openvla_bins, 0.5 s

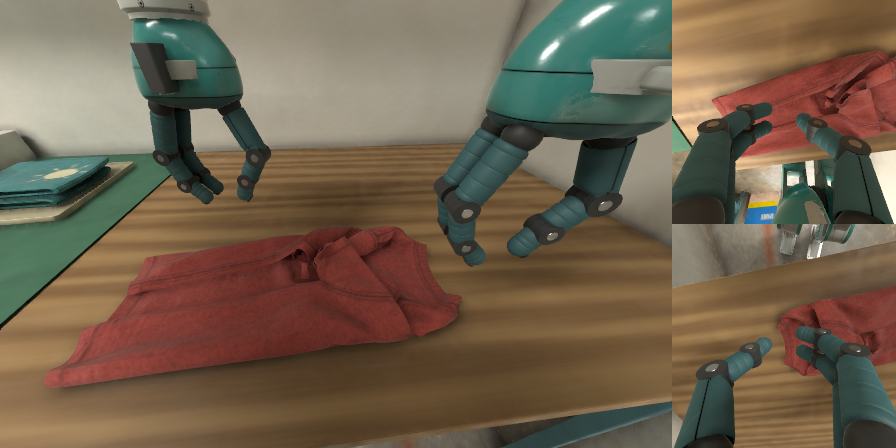R 134 14 187, 0 80 60, -100 -2 2, 26, tips 0 -22 145, 12 21 146, -12 21 146. L -131 -44 266, 0 80 60, 99 8 -10, 26, tips 0 22 145, 12 -21 147, -12 -21 146. Base. Head 14 37. Camera 251, 0 -80 -61

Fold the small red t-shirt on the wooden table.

124 129 124 128 128 128 52 128 128 128 128 128 128 128 128 128 110 128 126 128 118 120 52 128 128 128 128 128 128 128 128 128 128 128 128 128 128
